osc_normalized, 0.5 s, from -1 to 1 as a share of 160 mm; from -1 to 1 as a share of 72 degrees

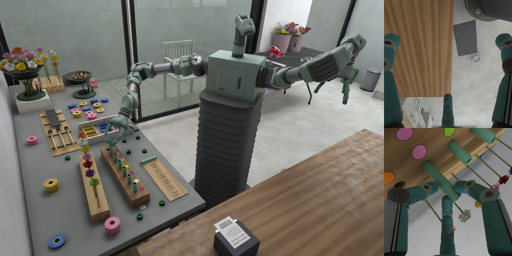R 576 -439 125, 80 5 -60, 59 13 79, 21, tips 0 -25 147, 19 9 148, -9 4 145. L 48 502 406, 0 0 -100, 0 -100 0, 142, tips 0 82 147, 71 -41 147, -71 -41 147. Base. Camera 1363 370 858, -78 -36 -51, -44 90 4

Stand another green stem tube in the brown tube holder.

[0.002, -0.002, -0.196, 0.000, 0.000, 0.000, 0.91, 0.000, 0.000, 0.000, 0.000, 0.000, 0.000, 0.000, 0.000, 0.000, 0.000, 0.000, 0.000, 0.000, 0.000, 0.000, -1.00, 0.000, 0.000, 0.000, 0.000, 0.000, 0.000, 0.000, 0.000, 0.000, 0.000, 0.000, 0.000]
